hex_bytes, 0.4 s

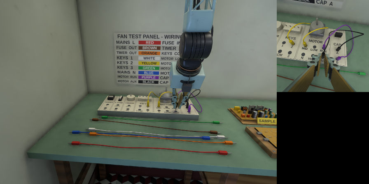R 199 327 678, 5 86 50, 100 0 -8, 11. Base. Camera 416, 0 36 93, 100 -1 0

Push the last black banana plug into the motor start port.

7BB7F687C800800800FFF800800800
